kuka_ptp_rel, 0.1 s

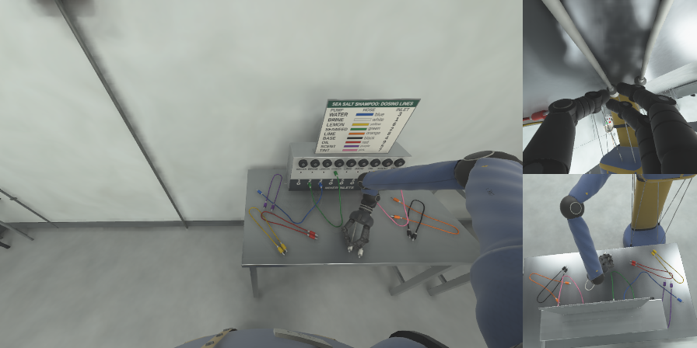R joints 79 46 -132 69 -74 53 -113, 544 -469 874, -65 45 -61, -71 -65 28, 1, tips 0 -11 175, 15 20 178, -15 4 176. Torso joints 927. Base. Camera 139 -9 1748, 73 -1 -68, -1 -100 0

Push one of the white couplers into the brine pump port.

GRIP(0.0)
SET_thumb({thumb_x 0.0, thumb_y -11.8, thumb_z 6.3})
SET_index({index_x 0.0, index_y 10.1, index_z 4.8})
SET_middle({middle_x 0.0, middle_y 7.7, middle_z 4.7})
